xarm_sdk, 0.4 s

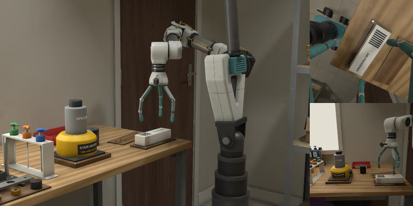R 307 103 121, 0 0 -100, 99 -10 0, 138, tips 0 -75 199, 66 38 199, -65 38 199. Camera -714 1764 507, 52 -84 -16, -85 -53 0
arm.set_servo_cartesian([306.8, 102.8, 120.5, 179.8, -0.2, 84.1])
arm.set_gripper_position(671)
arm.move_thumb(0.0, -75.0, 199.4)
arm.move_index(66.0, 37.5, 199.4)
arm.move_middle(-64.9, 38.1, 199.4)

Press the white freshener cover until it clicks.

arm.set_servo_cartesian([306.2, 102.9, 170.1, 180.0, 0.0, 84.2])
arm.set_gripper_position(674)
arm.move_thumb(0.0, -75.6, 199.4)
arm.move_index(65.5, 37.5, 199.1)
arm.move_middle(-65.8, 38.6, 199.3)
